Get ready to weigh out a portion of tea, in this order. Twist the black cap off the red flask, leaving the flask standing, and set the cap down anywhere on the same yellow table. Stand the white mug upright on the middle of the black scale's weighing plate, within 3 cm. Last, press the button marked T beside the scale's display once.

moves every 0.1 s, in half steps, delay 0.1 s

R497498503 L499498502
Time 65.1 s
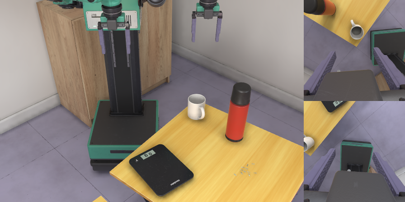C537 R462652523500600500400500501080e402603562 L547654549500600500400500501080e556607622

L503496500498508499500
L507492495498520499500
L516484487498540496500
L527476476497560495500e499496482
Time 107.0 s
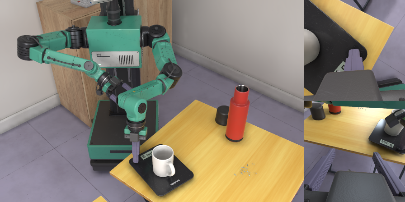C537 R475722536577548458452500412080e361669570 L477748476496596474401500515000e513700558

L500500503
L500492503501500498510
L501472506501500498507e504480495
L501452508500500500527e508478496
L503430512e510476498
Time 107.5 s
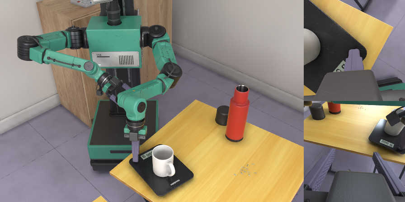C537 R475722536577548458452500412080e361669570 L477744477497597474401501515004e514697558

L503422518500500500540
L504420521500500500538
L502424520502500501531
L502444517
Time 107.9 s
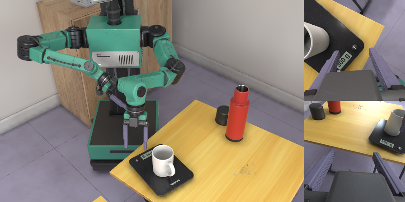C537 R475722536577548458452500412080e361669570 L478727481496596474401500515078e516691557

L501464511
L501482506
hold
hold
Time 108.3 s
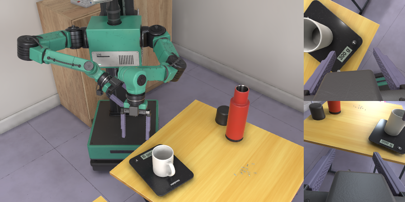C537 R475722536577548458452500412080e361669570 L478721482496597474401500515080e516689557

hold
hold
hold
hold
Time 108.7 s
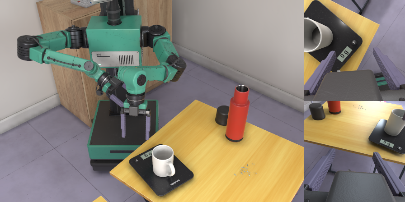C537 R475722536577548458452500412080e361669570 L478721482496597475401500515080e516689557

hold
hold
hold
hold
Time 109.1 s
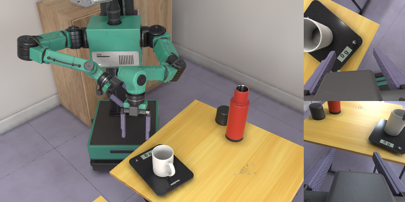C537 R475722536577548458452500412080e361669570 L478721482496597475401500515080e516689557

done
